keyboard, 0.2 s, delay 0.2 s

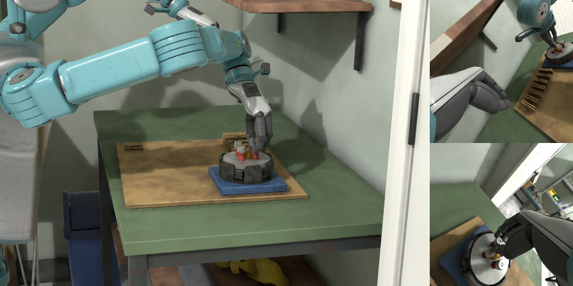R 95 458 1487, -1 100 1, 38 1 -92, 12, tips 12 35 123, 24 60 125, 6 63 125. L -15 326 1814, 17 98 -5, -95 17 27, 1, tips 16 -35 124, 16 -59 125, 7 -43 74. Base. Camera 561, 0 29 96, 100 -1 0

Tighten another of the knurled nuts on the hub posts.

R> a1 r9 q2 z4
